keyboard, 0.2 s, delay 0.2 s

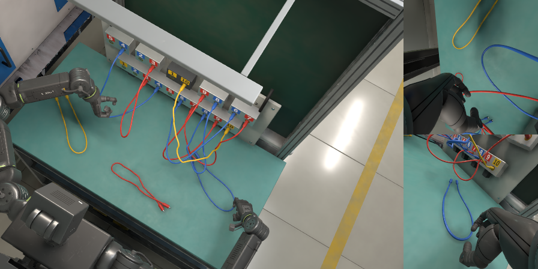R 343 1666 346, -21 98 1, 2 0 100, 13, tips 14 21 90, 14 58 91, 6 37 62, -9 34 55, -18 33 50. L -139 1492 688, 86 50 12, 38 -77 51, 14, tips 14 -21 90, 14 -58 92, 5 -37 62, -8 -34 56, -18 -33 49. Base. Camera 1710, 12 92 37, 99 -13 0

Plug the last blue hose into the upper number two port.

R> f2 L> a17 r8 s40 k13 q6 l2
